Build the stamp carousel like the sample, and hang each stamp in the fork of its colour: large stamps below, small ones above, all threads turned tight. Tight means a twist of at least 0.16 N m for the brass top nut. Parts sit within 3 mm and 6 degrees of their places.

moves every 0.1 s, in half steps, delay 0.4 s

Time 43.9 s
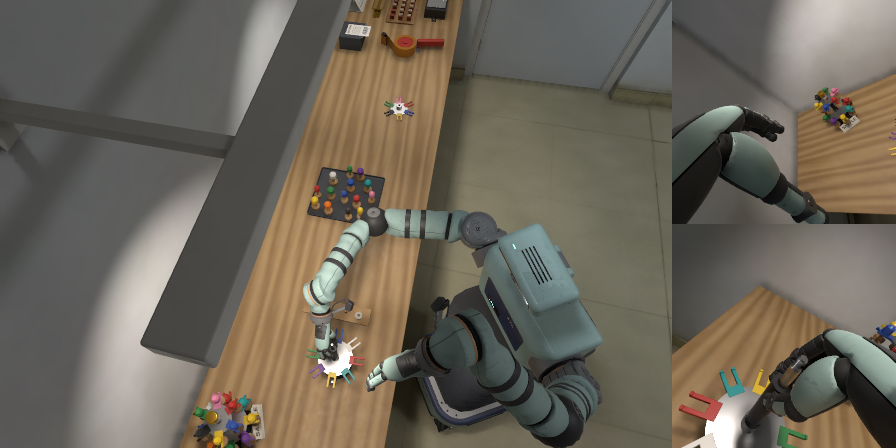C560 R478827331530595486465498406012t513525604i517548606m503551605e512794419 L515715292500600500595500530080t513510603i518411604m503410605e585721273

R502498499500502500500t501500500i500499500m500499500
Rt500499500i500501500m500501500
Rt500499500i500502500m500502500
Rt500499500i500503500m500503500
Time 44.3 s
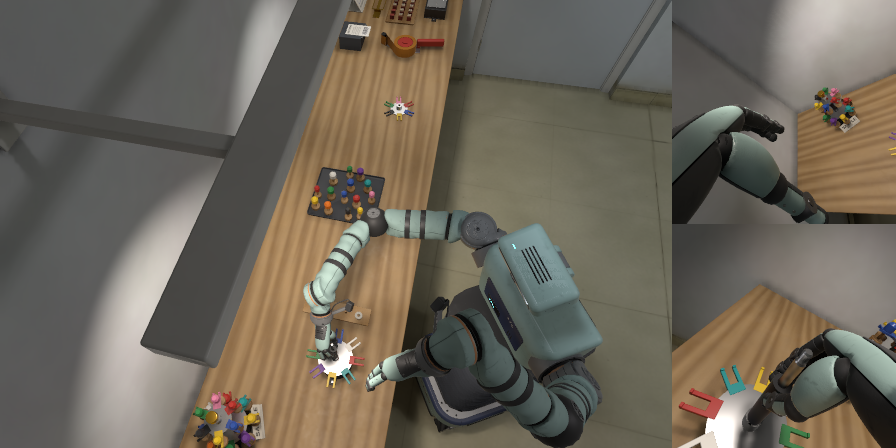C560 R478828331530595486465498406012t513525604i517549606m503551605e512795420 L515715292500600500595500530080t513510603i518411604m503410605e585721273

Rt500498500i500503500m500503500
Rt500492500i500512499m500508500
R501494502t500490500i500513499m500510500
R488486508t500493500
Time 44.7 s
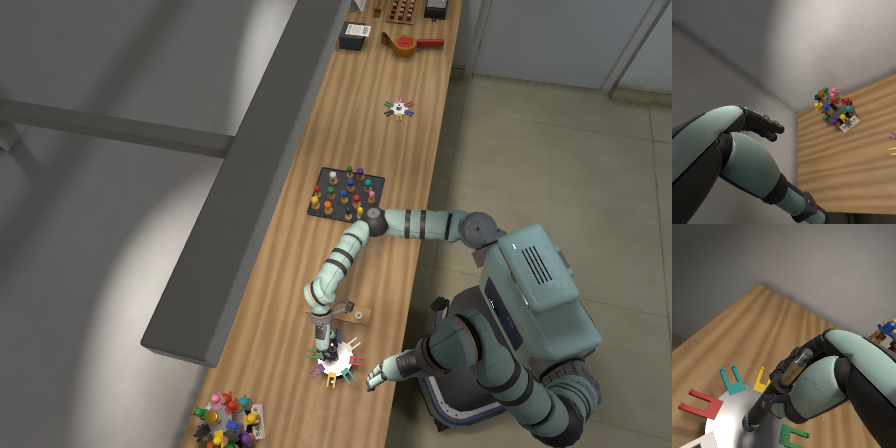C560 R478828331530595486464498407016t513523604i518550606m503552605e512795420 L515715292500600500595500530080t513510603i518411604m503410605e585721273

R472480516t500498500i500504500
R458480533501506502500
R448484552503516503500
R447496569505524503500
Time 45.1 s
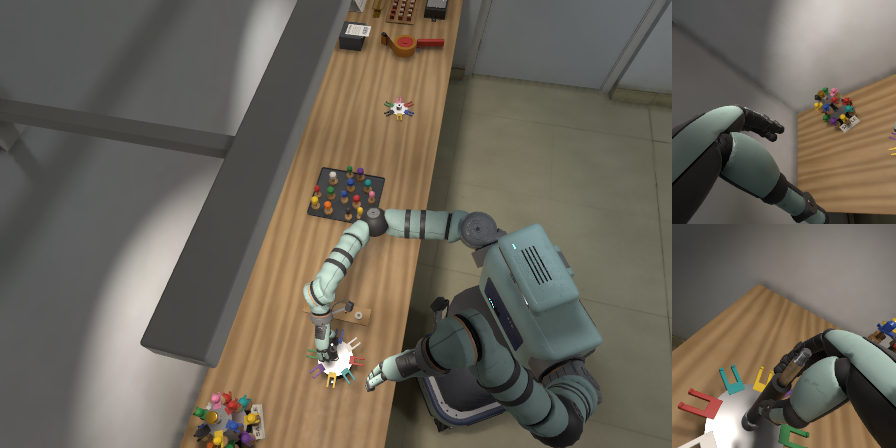C560 R477828331530594486464498407035t512515604i518563605m503562605e512795420 L515715292500600500595500530080t513510603i518411604m503410605e585721273

R451506580506530504500
R455512585508532504500
R459516584508532504500
R461518579508534506500
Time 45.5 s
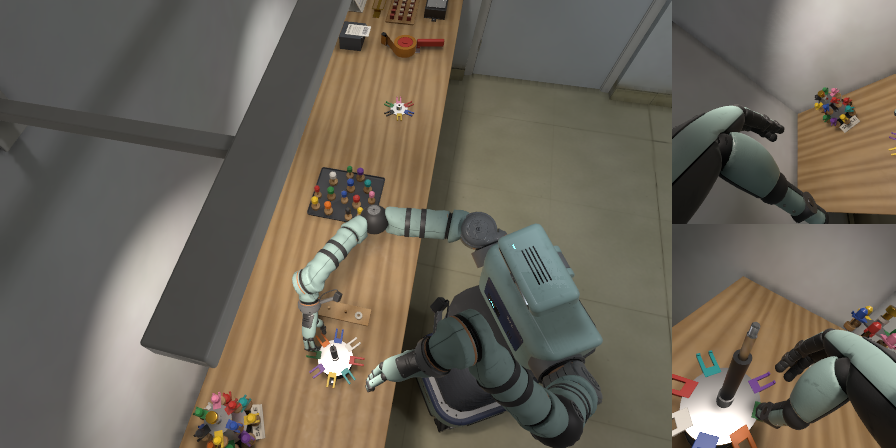C560 R467825340528595485457498410036t512515604i518564605m503564605e512793421 L514715292500600500595500530080t513510603i518411604m503410605e585721273

R463520578508534506500
R464518575508534504500e513492532
R466518575508534504500e512490528
R466520575508534506500
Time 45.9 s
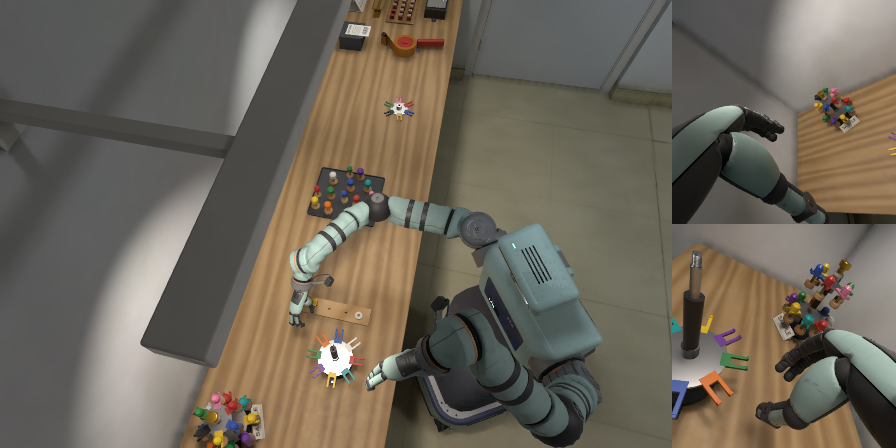C560 R456829358521596484436501423036t512515604i518564605m503564605e515792431 L515715292500600500595500530080t513510603i518411604m503410605e585721273

R466520575506534506500
R469520576506534504500
R468520579508534504500
R464522580508534504500
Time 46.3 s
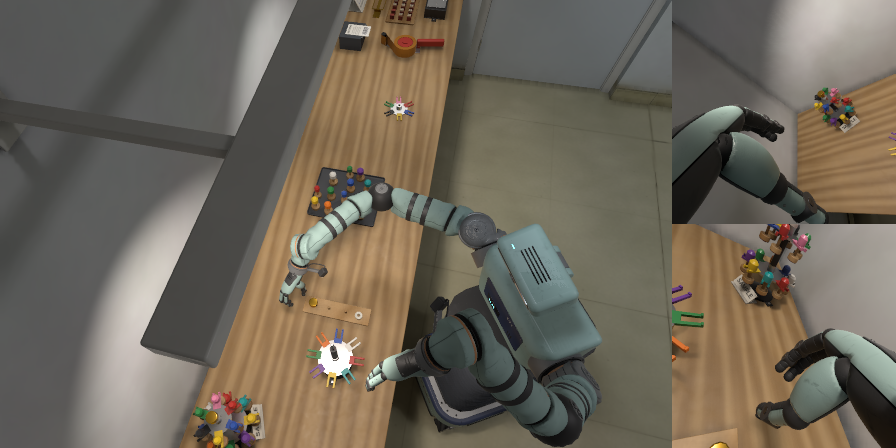C560 R447834375514598485418503442036t512515604i518564605m503564605e518791439 L514715292500600500595500530080t513510603i518411604m503410605e585721273

R464522580508532506500
R466524579508530506500
R469522576508526504500
R474516561505520503500
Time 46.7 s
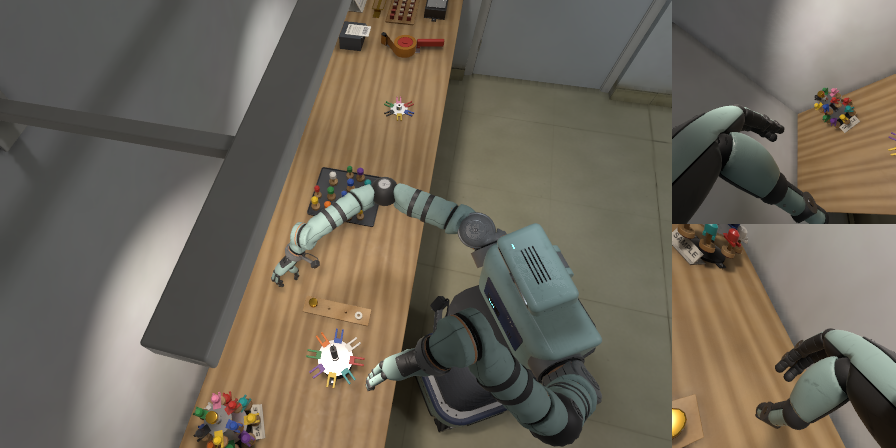C560 R438840395507599487405502469036t512515604i518564605m503564605e521791445 L515715292500600500595500530080t513510603i518411604m503410605e585721273

R481510544503514503500
R493504522503508501500
hold
R503496497501500502500
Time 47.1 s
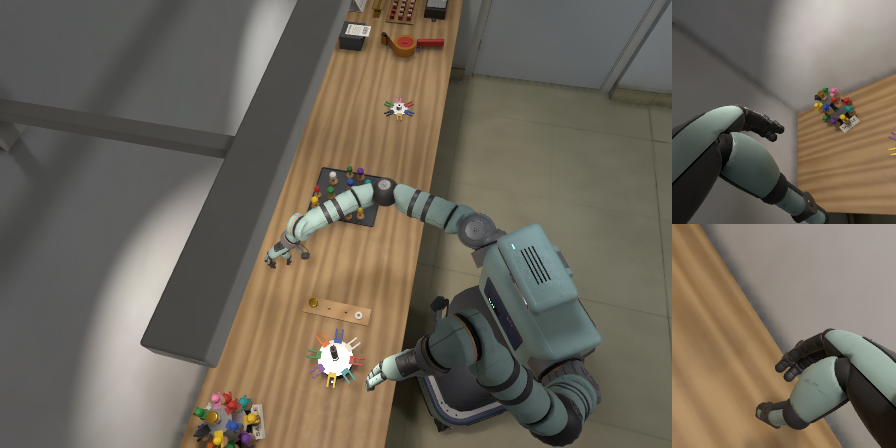C560 R431845410502599490401501487036t512515604i518564605m503564605e522793445 L514715292500600500595500530080t513510603i518411604m503410605e585721273

hold
hold
hold
hold
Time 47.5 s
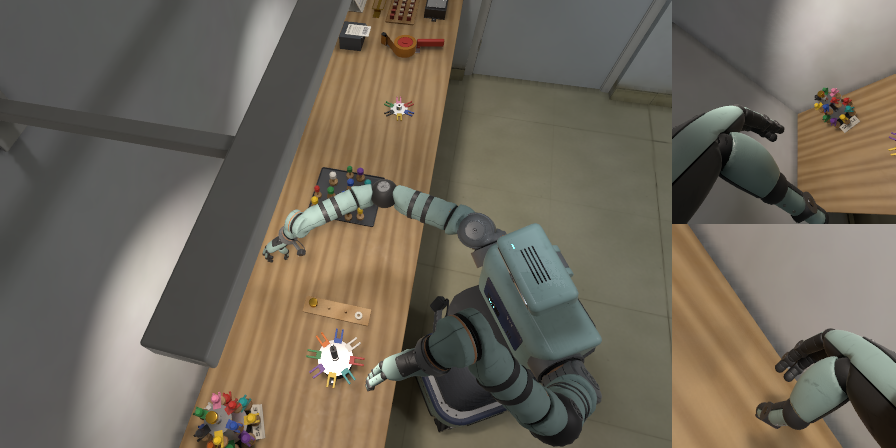C560 R429847415501600491400500492036t512515604i518564605m503564605e521794444 L514715292500600500595500530080t513510603i518411604m503410605e585721273

hold
R503496497
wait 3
B500498497
B500494490
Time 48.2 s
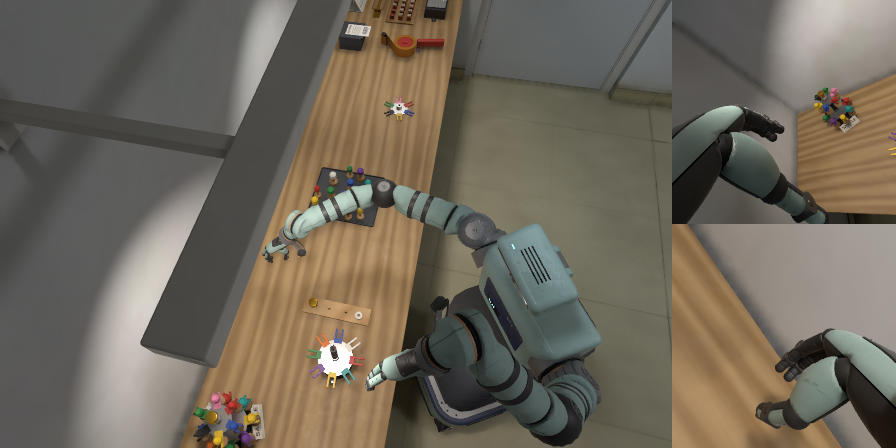C560 R429847415501600491400500492036t512515604i518564605m503564605e521794444 L514715292500600500595500530080t513510603i518411604m503410605e585721273

B499487480
B498479469
B497473458
B496467449
B495462441
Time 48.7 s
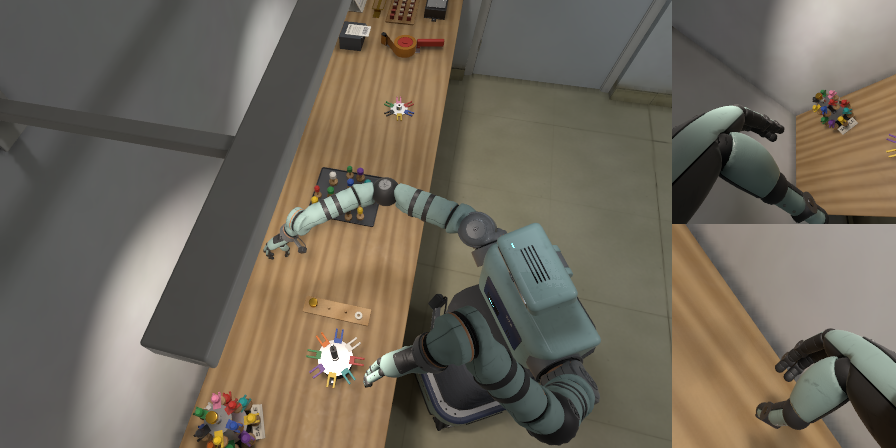C560 R430846422500600492400500495036t512515604i518564605m503564605e524794450 L512715296500600500596500527080t513510603i518411604m503410605e582721277

B494458435
B494455429
B494453425
B493451423
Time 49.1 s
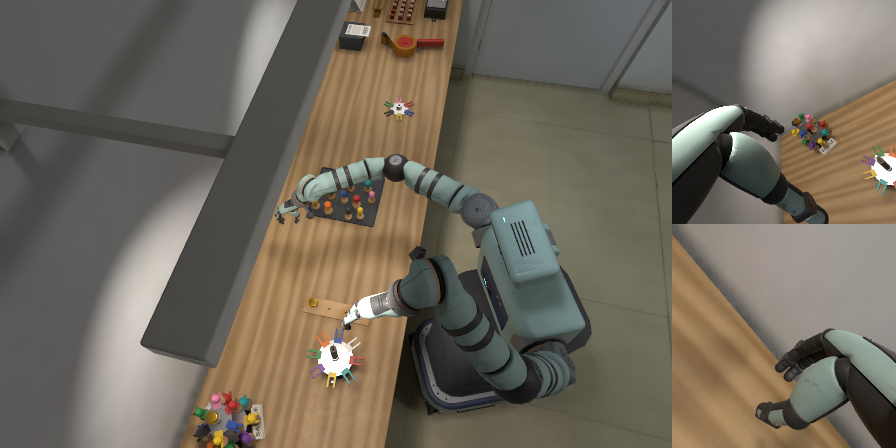C560 R440847465499600491400500510036t512515604i518564605m503564605e537794478 L502715329500600500599500512080t513510603i518411604m503410605e568721298

B493450423
B493451423
B493453425
B493455429
